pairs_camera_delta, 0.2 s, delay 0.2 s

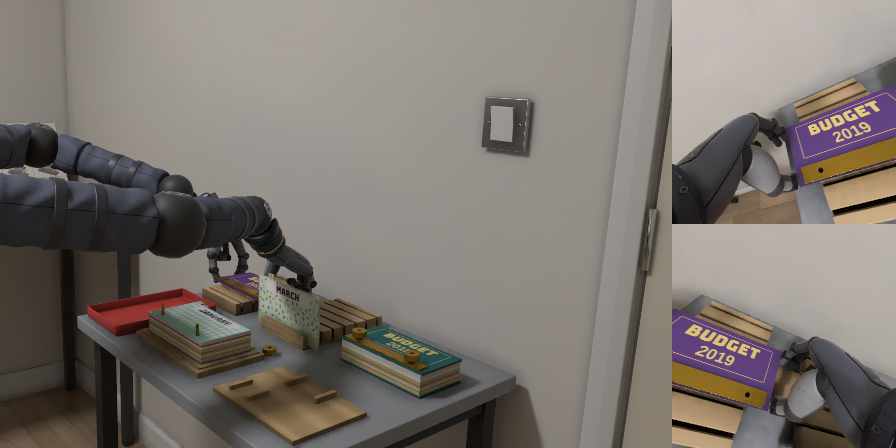R -105 151 1411, -16 92 36, 84 -7 54, 50, tips 15 14 124, 24 79 126, 6 79 125, -10 40 66, -22 39 60. L -241 112 1563, 10 99 7, -66 12 -74, 50, tips 15 -14 124, 24 -79 125, 6 -79 125, -10 -40 66, -22 -39 60. Base. Camera 482, 4 -98 -21

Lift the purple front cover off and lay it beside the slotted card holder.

R: position x=+2 y=+4 z=-4 rotation rx=+0.6 ry=-0.2 rz=+0.3 grip=+2 thumb thumb_x=+14 thumb_y=-3 thumb_z=+0 index index_x=+0 index_y=+0 index_z=-1 middle middle_x=+0 middle_y=-1 middle_z=+0 ring ring_x=+0 ring_y=+0 ring_z=+0 little little_x=+0 little_y=+0 little_z=+0 | L: position x=-4 y=+1 z=+5 rotation rx=-0.4 ry=+0.0 rz=-0.6 grip=-1 thumb thumb_x=+16 thumb_y=+0 thumb_z=+0 index index_x=+0 index_y=+1 index_z=+0 middle middle_x=+0 middle_y=+0 middle_z=+0 ring ring_x=+0 ring_y=+0 ring_z=+0 little little_x=+0 little_y=+0 little_z=+0
